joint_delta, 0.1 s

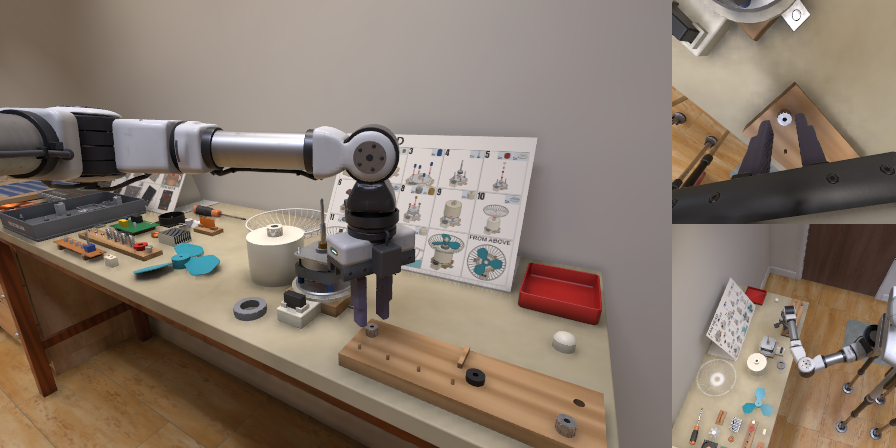R joints -40 84 94 106 97 88 -127, 714 -115 857, 1 0 -100, 87 -49 1, 26. Torso joints 657. Base. Camera 314 -320 1140, 79 52 -32, 54 -84 -3

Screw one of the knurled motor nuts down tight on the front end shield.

R500495507498508494501500 B500500500
